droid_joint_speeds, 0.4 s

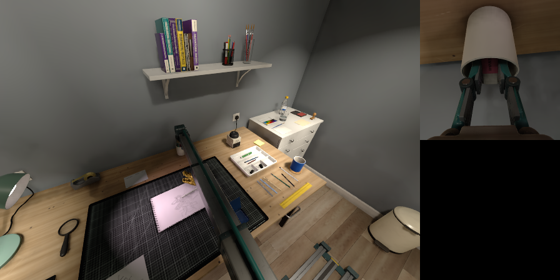R joints -58 89 298 281 0 -64 0, 657 960 95, 23 36 -90, -84 54 0, 21. Torso joints 561. Base. Camera 27 220 827, 67 46 -59, 57 -82 0

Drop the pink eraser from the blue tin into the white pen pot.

[0.00, 0.00, 0.000, 0.000, 0.00, 0.00, 0.00, 0.63, 0.000, 0.000, 0.000, 0.000]
